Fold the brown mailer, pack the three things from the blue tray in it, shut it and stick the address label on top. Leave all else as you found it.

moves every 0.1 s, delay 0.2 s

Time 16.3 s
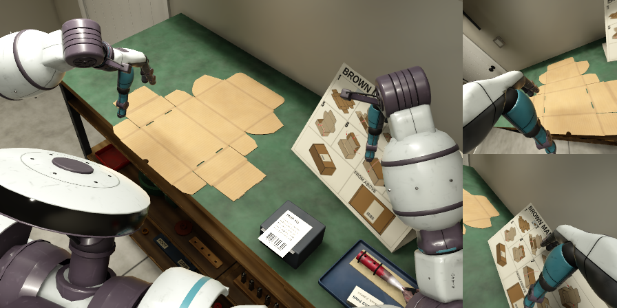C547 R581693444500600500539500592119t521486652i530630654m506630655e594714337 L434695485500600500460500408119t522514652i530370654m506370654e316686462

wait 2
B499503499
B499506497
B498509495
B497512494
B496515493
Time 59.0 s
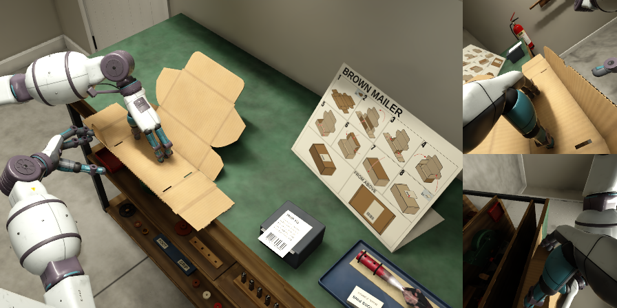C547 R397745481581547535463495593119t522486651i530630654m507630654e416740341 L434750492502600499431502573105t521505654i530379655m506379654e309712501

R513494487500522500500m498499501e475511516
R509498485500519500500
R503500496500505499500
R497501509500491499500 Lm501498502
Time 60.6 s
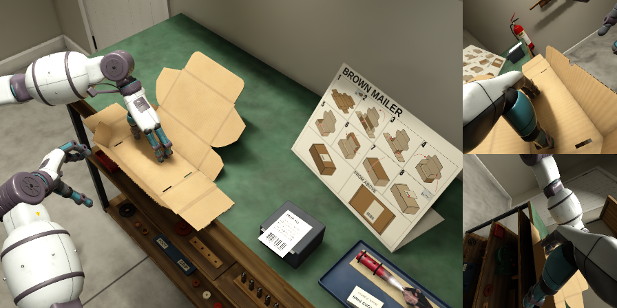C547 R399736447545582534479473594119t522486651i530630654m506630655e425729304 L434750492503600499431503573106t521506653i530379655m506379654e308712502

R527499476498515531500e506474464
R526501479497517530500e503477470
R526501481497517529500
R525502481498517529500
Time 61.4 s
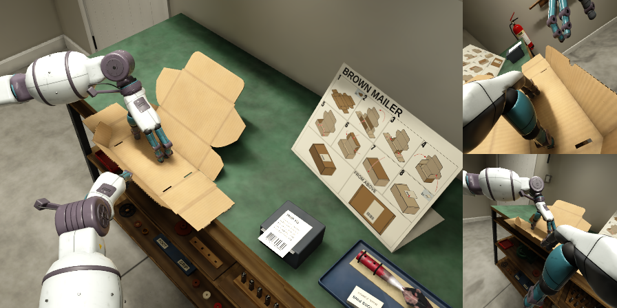C547 R418734424473592529544485589119t522486651i530630654m506630655e431705271 L434750492502600499431502573106t521505653i530379655m506379654e309711501

R524505479498516528500 Lm501498502
R523505481497516528500
R521509491497514525500
R517514503498511519500
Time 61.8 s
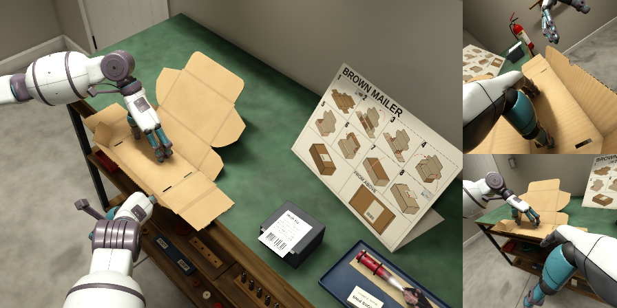C547 R427734415444575535564512575119t522486651i530630654m506630655e430693261 L434750492502600499431502573106t521505653i530379655m506379654e309711501

R512518519499506511500
R506518528 Lm500497501
R502512522
hold
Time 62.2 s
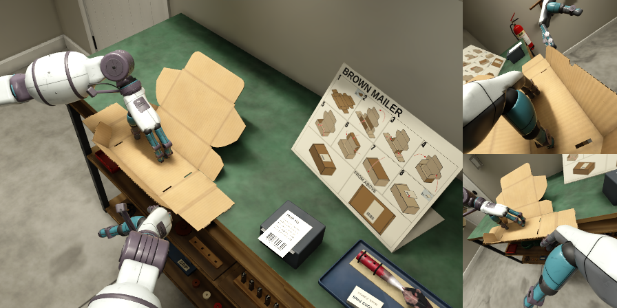C547 R433738416431558544569534564119t522486651i530630654m506630655e429697262 L434750492503600499431503573105t521505653i530379655m506379655e308712501

hold
hold
Lm500497501
Lm500497500
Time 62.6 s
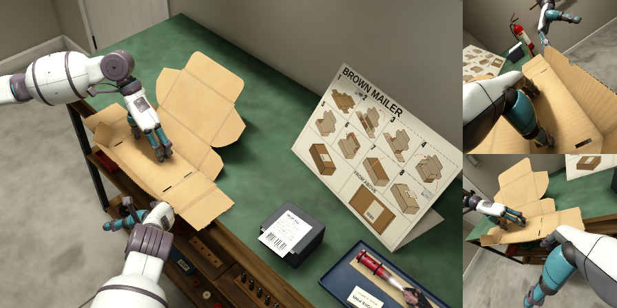C547 R434741421431558544569534564119t522486651i530629654m506630655e429703267 L434750492503600499431503573105t521505653i530379655m506379655e308712501

hold
Lt501500499
Ri500501500
hold
hold
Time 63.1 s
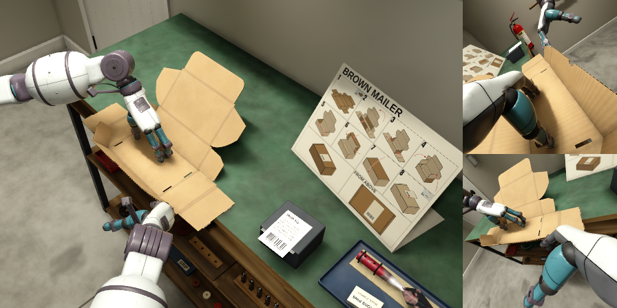C547 R434741421431558544569534564119t522486651i530629654m506630655e429703267 L434750492502600499431502573106t521505653i530379655m506379654e309711501

hold
Lt501499501m500498501
hold
hold
hold
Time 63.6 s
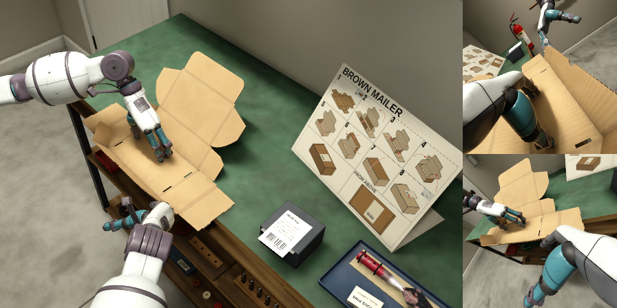C547 R434741421431558544569534564119t522486651i530628654m506630655e429703267 L434750492503600499432502573106t522505652i530379655m506379654e308712501

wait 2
Lt500499501
hold
Lm501498502
hold
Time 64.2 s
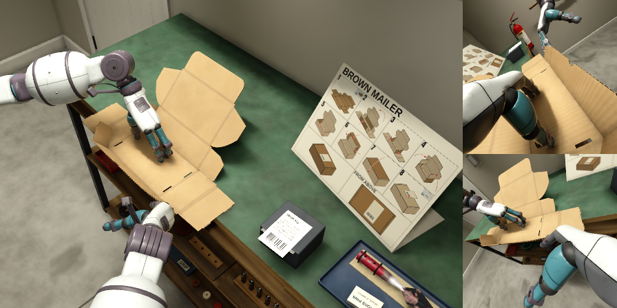C547 R434741421431558544569534564119t522486651i530628654m506630655e429703267 L434750492502600499431502573105t521505654i530379655m506379654e309711501

hold
Lt500500499
hold
hold
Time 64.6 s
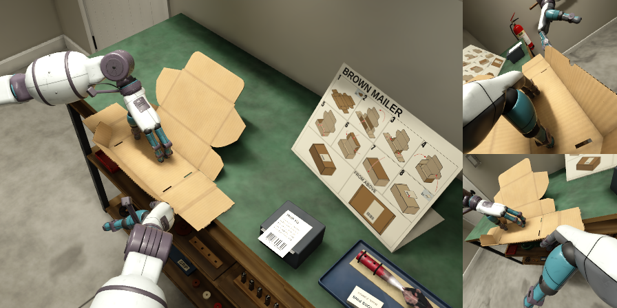C547 R434741421431558544569534564119t522486651i530628654m506630655e429703267 L434750492503600499431503573105t522504654i530379655m506379655e308712501

Ri500503499 Lm500498501
hold
Ri500503499 Lm500498500
hold
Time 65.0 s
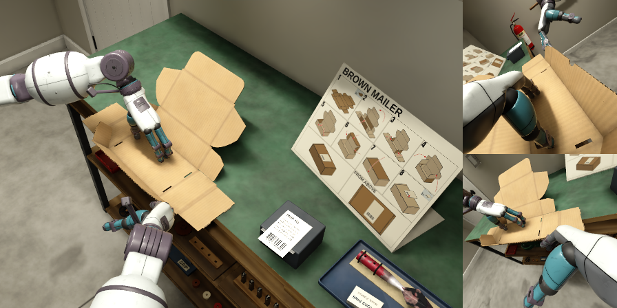C547 R434741421431558544569534564119t522486651i530629654m506630655e429703267 L434750492503600499431503573106t521505653i530379655m506379655e308712501

hold
R511493508
R519486516
R519484523
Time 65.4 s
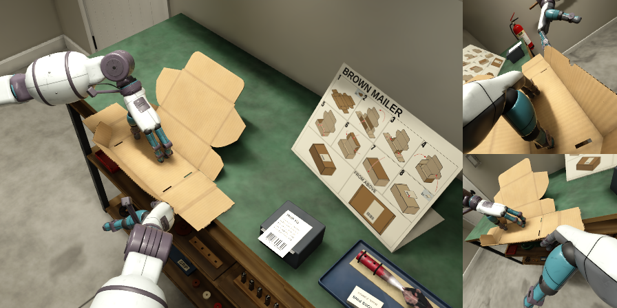C547 R434741421431558544569534564119t522486651i530631653m506630655e429703267 L434750492502600499431502573106t521505653i530379655m506379654e308712501

R511487528
R502491532
R494496533
R485502529i502501500 Lt500499501m500498502
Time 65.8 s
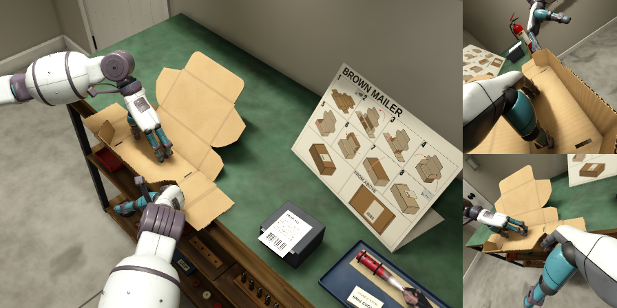C547 R440735431431558544569535564119t522486651i529630653m506630655e433707277 L434750492502600499431502573106t521505653i530379655m506379654e308712501

R478505523
R473509514
R476511507i501499500 Lm500498501
R499503499i500499500
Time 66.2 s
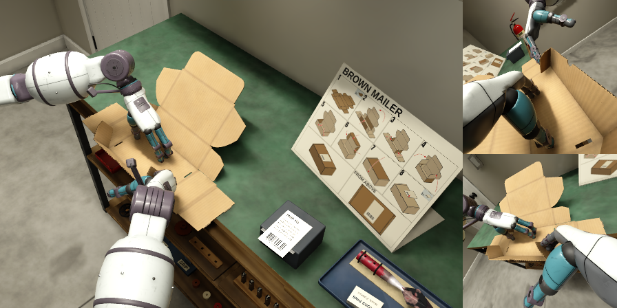C547 R433735443431558544569534564119t522486651i530631653m506630655e433714288 L434750492503600499431502573105t521505654i530379655m506379655e309712501

R526492492i499499500
R542492483i499500500
R545498477
R549501477
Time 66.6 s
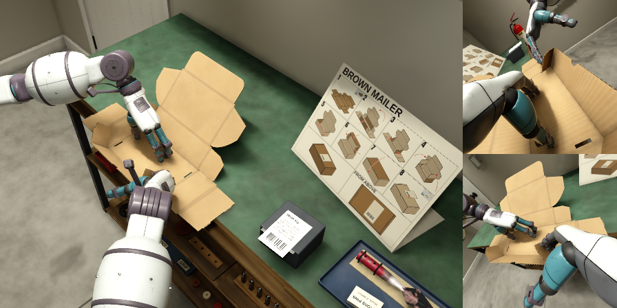C547 R435735441431558544569534564119t522486651i530630653m506630655e433715288 L434750492503600499431502573105t521505654i530379655m506379655e309712501

R553502483 Lt500500499
R556503497501500498500
R556505512503500496500
R552506527505499493500
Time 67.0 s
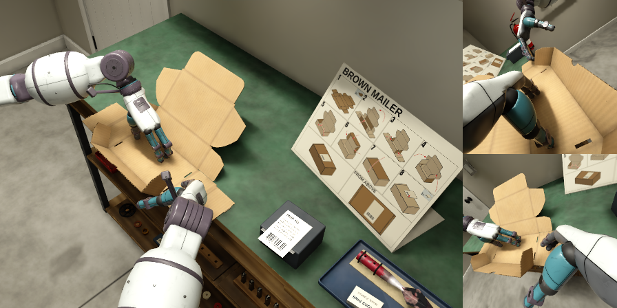C547 R457735432431558544569534564119t522486651i530630653m506630655e436708283 L434750492503600499431502573105t521505653i530379655m506379655e308712501

R547508538507499490500
R543509544508499488500 Lm501498501
R542509544508499488500
R543509544508500488500
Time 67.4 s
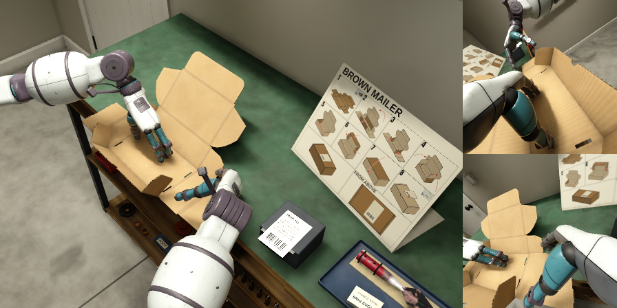C547 R478737445436561548570520568119t522486651i530630653m506630655e440712298 L434750492503600499431503573106t521505653i530379655m506379655e308712501

R544510544508500488500
R543510544509500488500 Lt500499501
R540510543508499489500
R523511538506499492500
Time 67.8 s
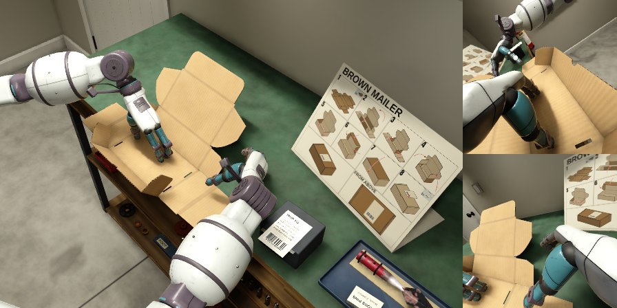C547 R497740463445564554570500571119t522486651i530630653m506630655e442717320 L434750492503600499431503573106t521505653i530379655m506379655e308712501

R503512533505499495500e496504530
R487513525504499498500
R480510517502499500500 Lm500498501
R482499501502503501500
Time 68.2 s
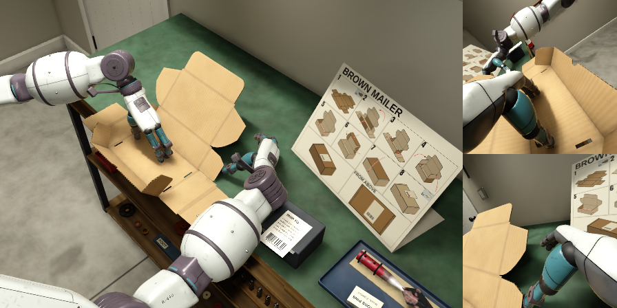C547 R504745478450563559568487572119t522486651i530630653m506630655e442718340 L435750492503600499431502573105t522505654i530379655m506379655e308712502

R487487486502509502500
R486483478506515505500
R481485481511519508500 Lm499498501
R475492488512520508500t500499500
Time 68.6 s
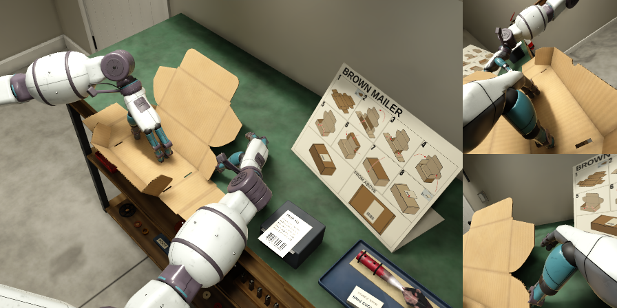C547 R498742477453560565574486566119t521487652i530630653m506630655e438722335 L435750492502600499431502573105t522505654i530379655m506379655e309712502

R471495497511520506500e449540486
R473500505507519504500e436548512
R477505512503518502500t502498499 Lt500500499m500498500
R483508516501516501500t502499499e436536539
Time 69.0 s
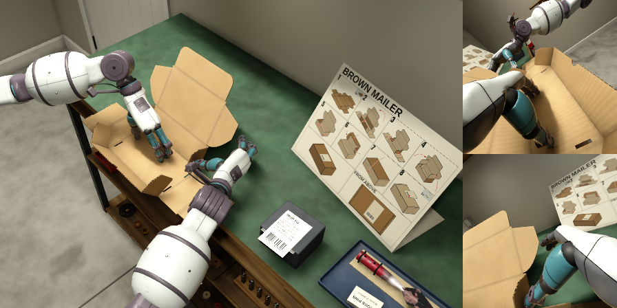C547 R488738473470545584591485540119t520487652i530630653m506630655e424734320 L434750492503600499431502573105t521505654i530379655m505379655e308712502

R490515521500512500500e453523539
R497518524500508500500t501501500e470513536
R499515518t501502500
Rt501505501
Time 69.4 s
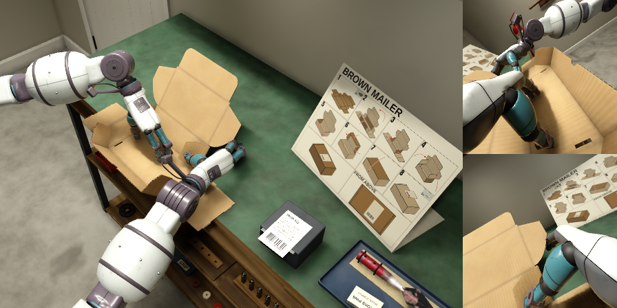C547 R483741479488543589597486520119t522486651i529630653m506630655e399749333 L434750492502600499431502573106t521505653i530379655m505379654e309712501

Rt501505501 Lt500499501m501498502
Rt500504501
hold
R502499498499499500500
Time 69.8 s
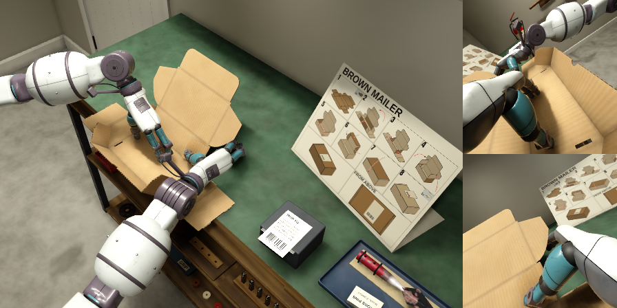C547 R482743482489543590597486518119t523489651i529630653m506630655e395751339 L434750492502600499431502573106t521506653i530379655m505379654e309712502

R504490485499495500500i501499501 Lt500499500
R507484476499490500500
R509487476499485500500t499501500i501499500e552472454
R509493481500482500500t499497501e555465459
